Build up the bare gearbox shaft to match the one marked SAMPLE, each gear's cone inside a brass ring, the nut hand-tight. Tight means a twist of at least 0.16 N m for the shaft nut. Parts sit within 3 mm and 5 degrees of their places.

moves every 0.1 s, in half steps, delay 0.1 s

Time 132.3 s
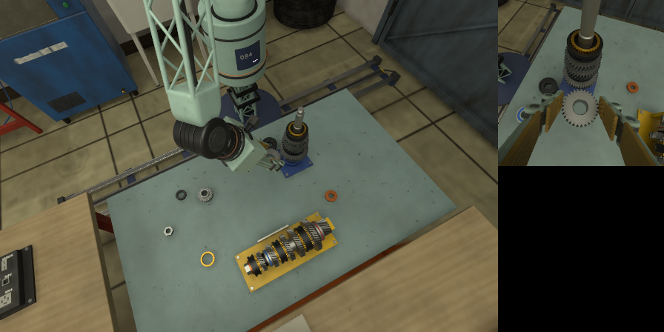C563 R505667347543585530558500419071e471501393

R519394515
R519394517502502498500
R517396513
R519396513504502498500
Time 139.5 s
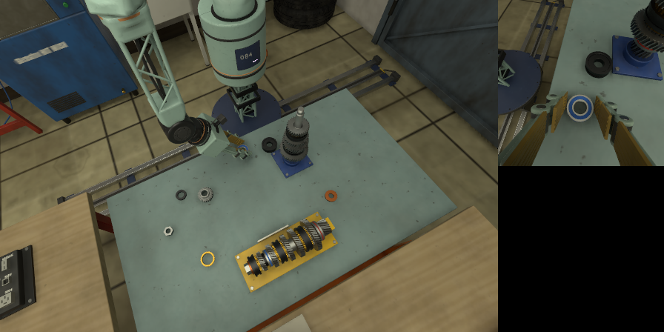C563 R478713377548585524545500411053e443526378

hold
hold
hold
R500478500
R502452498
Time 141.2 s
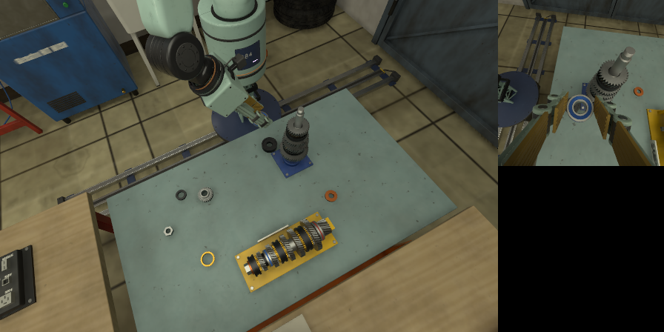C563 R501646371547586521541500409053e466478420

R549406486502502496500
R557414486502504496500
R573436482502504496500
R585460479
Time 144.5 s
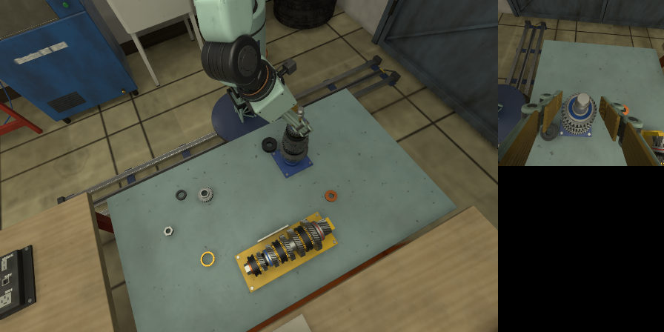C563 R527654366549585520537500407076e481483413

R488498497
R469496490
R442500480
R420508474
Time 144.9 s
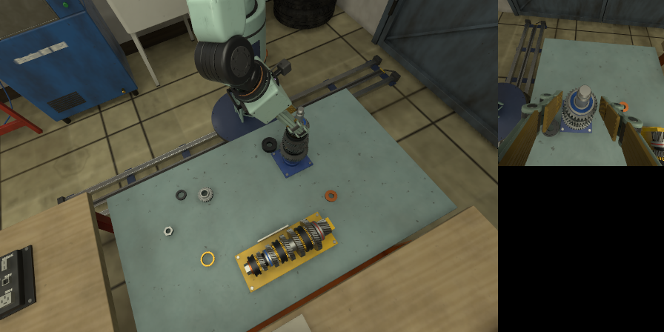C563 R518654363549585519537500407076e477484412

R406520471500502500486
R403530469
R405538469500502502500
R406540471500502502500
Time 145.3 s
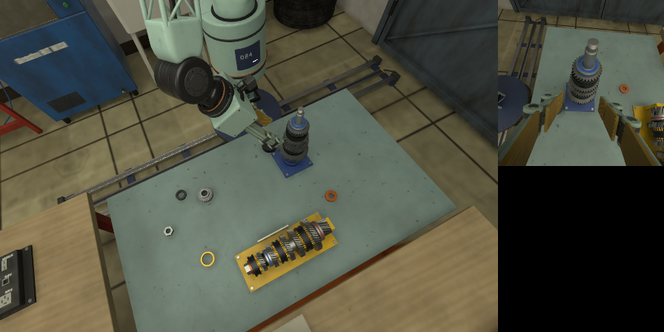C563 R500659357550584519536500407062e463490406

R406540471500502502500
R406542471500504502500
R405542469
R404542471498502504500
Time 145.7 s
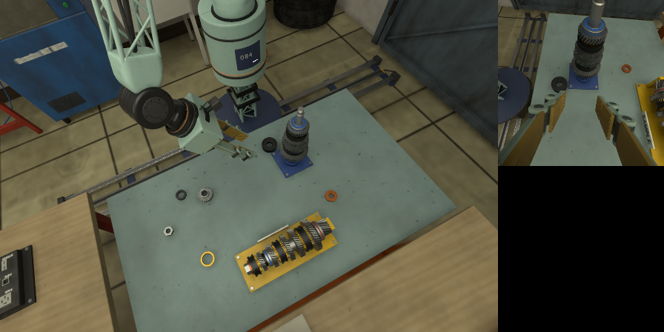C563 R476669349551584518534500406062e449499398

R406542471
R408542471498502504500
R408544471498504504500
R408546471
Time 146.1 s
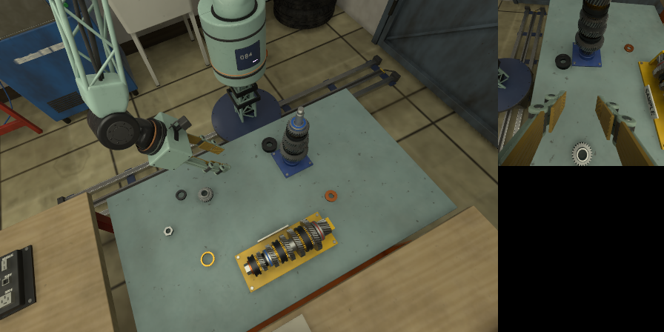C563 R458677344551584518533500406062e435509393

R407546469
R410548471500502502500
R410546471500504502500
R408546471498504504500
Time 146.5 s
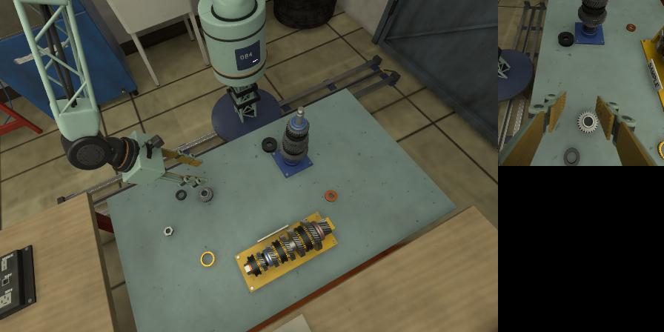C563 R435688336552584517531501405062e421522388

R411548471
R420550474498504502500
R438550479
R463542487
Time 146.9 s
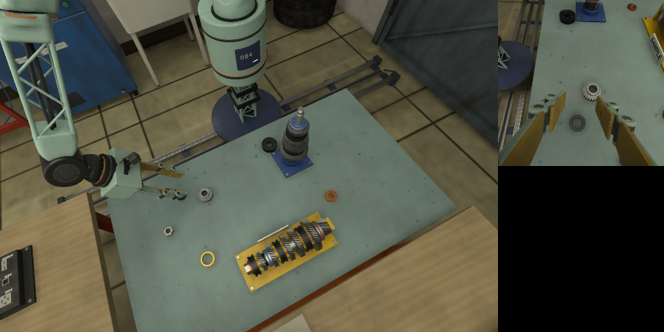C563 R419698331552584517530501404062e409535384

R483528493
R496514498
R500502500
hold
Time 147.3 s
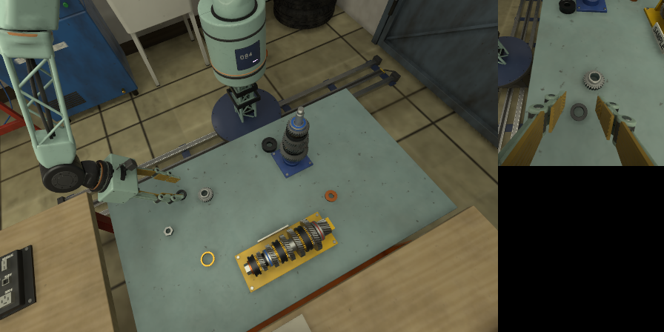C563 R418701331552584516529500404062e408538383

R500500500498500502500
hold
hold
R500520498
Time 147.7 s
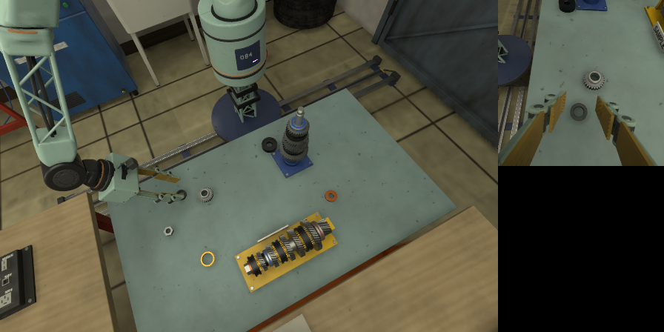C563 R418701330551585515529500404062e408537384

R500542500
R502550500
R502542500
R500532500
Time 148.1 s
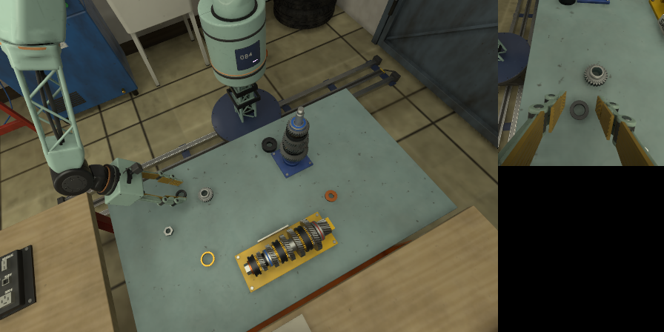C563 R418710330551584516530500404062e407545381

R500524500
R500512500
hold
hold
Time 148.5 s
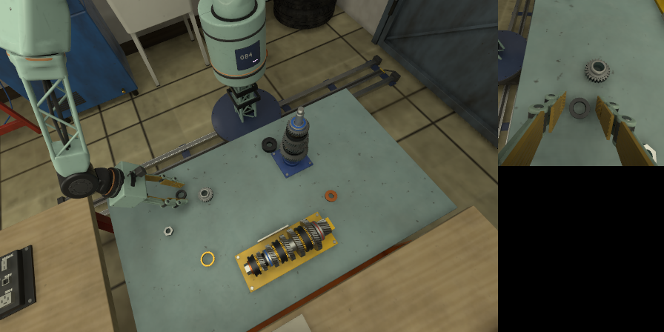C563 R418714330551585516529500404062e406547380

R500498500500500500468
hold
hold
hold
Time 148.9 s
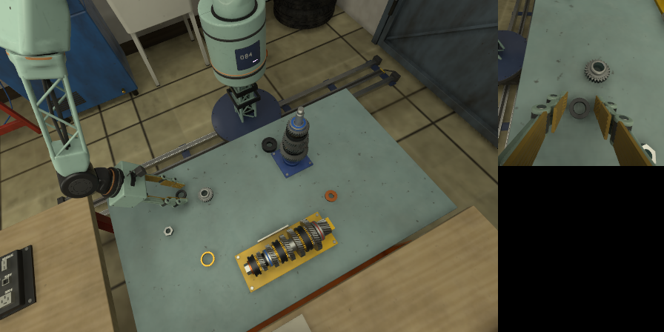C563 R418713330551585516529500404041e406547380

hold
hold
hold
hold
R500478502
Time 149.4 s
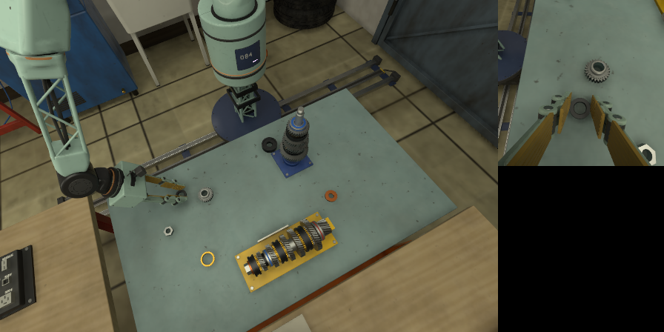C563 R418713330551585516529500404040e406547380

R504454502
R514428505
R529416508
R547414516502500500500
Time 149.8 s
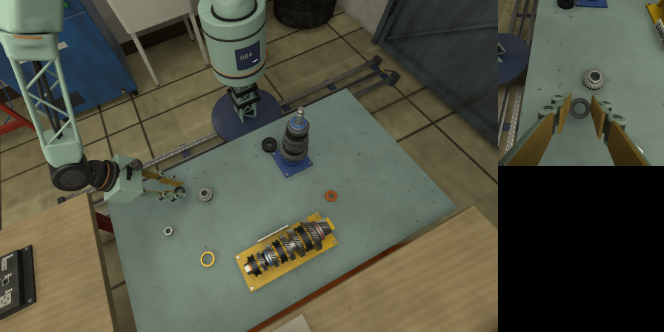C563 R423697332550585514528499404040e410534384

R564422519502502500500
R576432522
R580436524
R582442526504500496500
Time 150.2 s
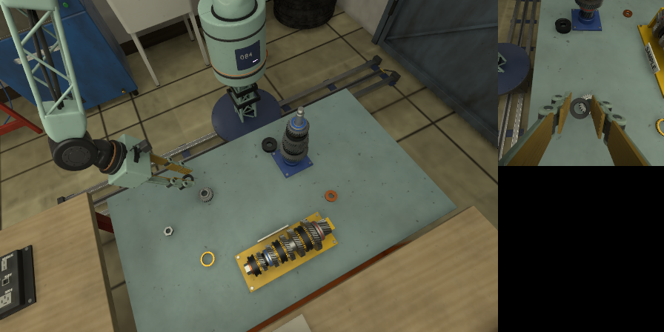C563 R439682337550586513527499404040e422517391

R582442526
R582442526502502496500
R582438524
R580436524
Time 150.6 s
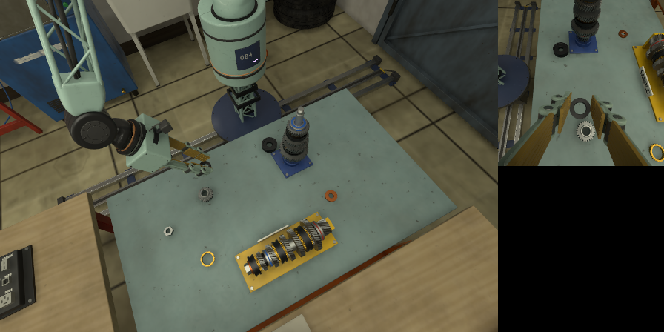C563 R455671342550586512526499403040e435503398

R580436524504500498500
R578436524
R578434524502500496500
R578434524502502496500
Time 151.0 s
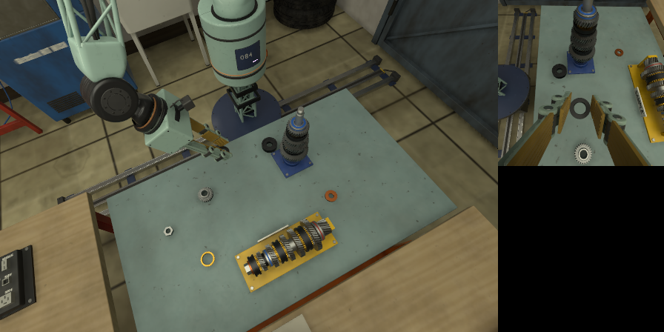C563 R472657348550586513525500403040e447491407

R578434522
R578436522502500496500
R580438524502500496500
R584442526502502496500
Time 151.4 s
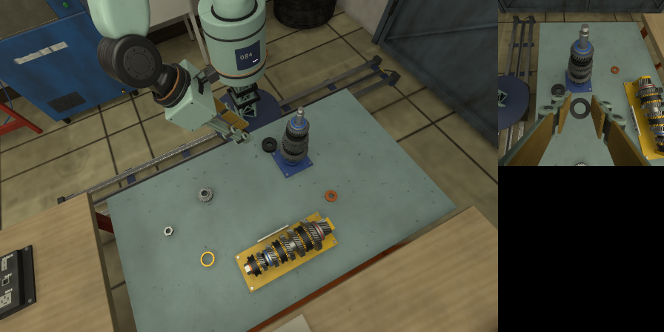C563 R491641354550586512523499403040e458480419

R588446527
R590454527
R592462527502502496500
R592472527
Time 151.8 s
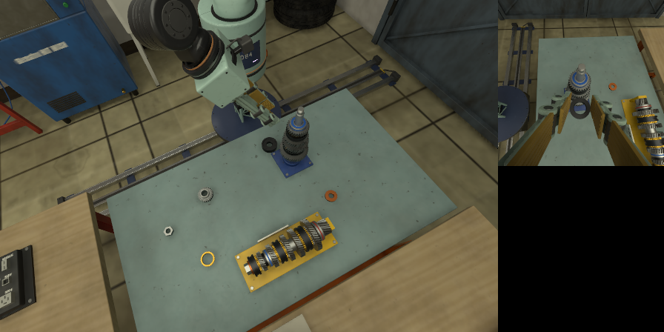C563 R511632361550586511522500402040e470472429

R588480527
R574490522
R557502516500502496500
R537512507
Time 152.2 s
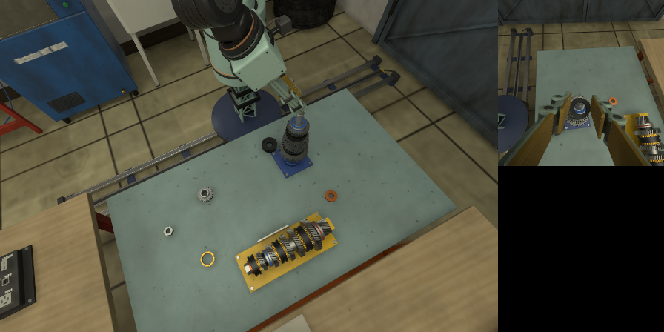C563 R526631365551585511521500402040e478469434

R518516505
R506510502502500498500
R502504500
hold
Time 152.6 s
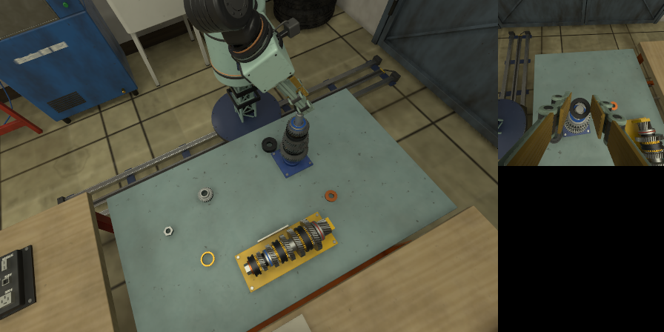C563 R527632366552585511521500402040e478470432

hold
R500516500
R500534500
R500554500
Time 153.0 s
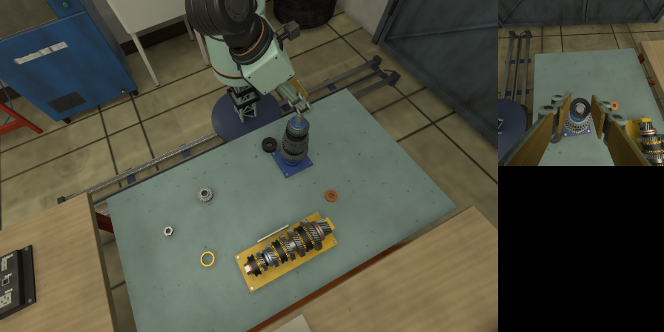C563 R527636366552585511521500402040e479472429

R500560500
R500556500
R500542500
R500530500
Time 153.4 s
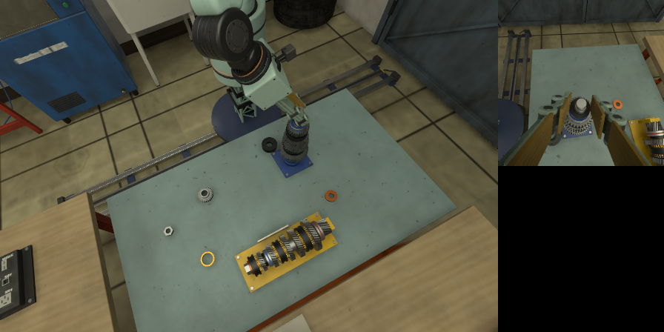C563 R527649366552584512521500402040e479478420

R500520500
hold
R500502500
hold
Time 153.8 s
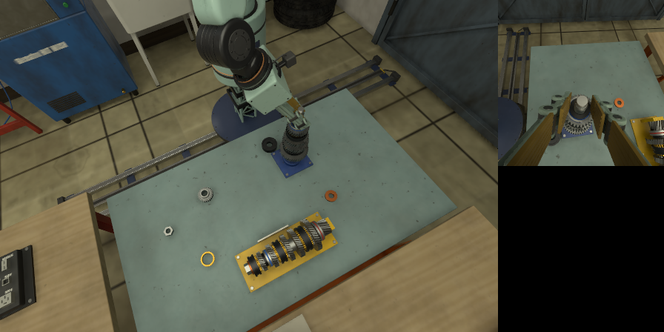C563 R527651366552585511521500402040e479479419

hold
R500502500500500500523
hold
hold
hold
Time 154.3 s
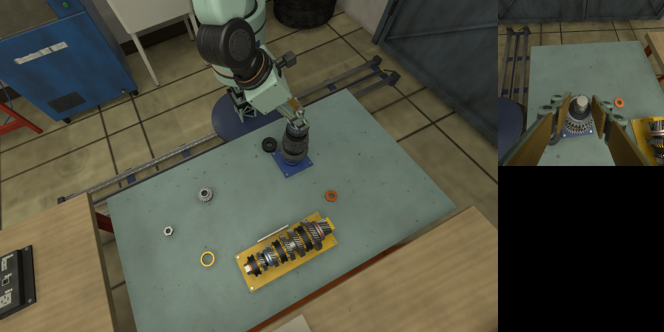C563 R527651366552585511521500402055e479479419

hold
hold
R490498497
R473496488
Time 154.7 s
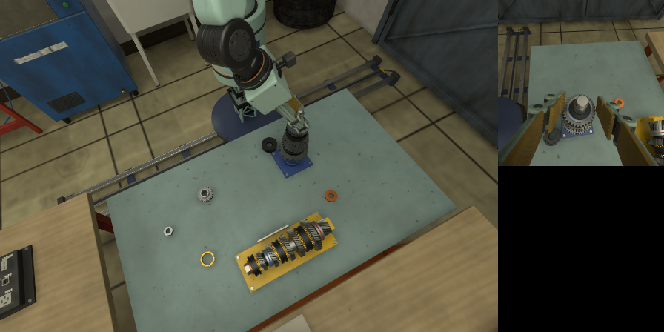C563 R527651366552585511521500402063e479479419

R450504480
R430520471500502500500
R419534468500502500516
R419542466500502500500
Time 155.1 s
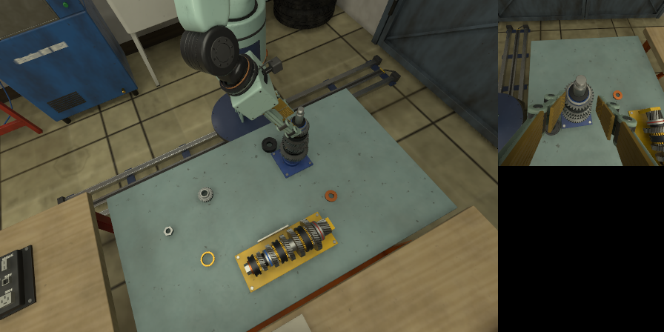C563 R515653361552585511520500402063e470483413

R419550466500504500500
R419552466
R417548466498504502500
R419548466498504504500
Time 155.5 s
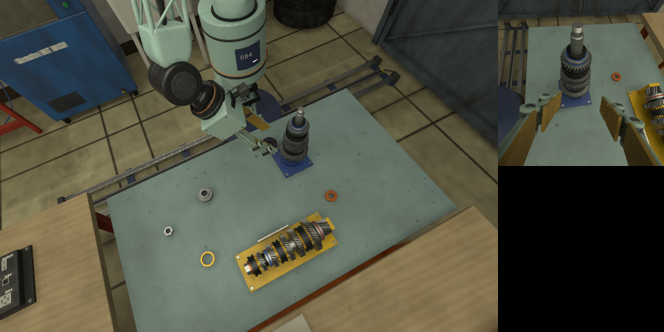C563 R497664353554584510519500402079e458493403

R419548468
R419548466498502504500
R417550466498504504500
R419550466
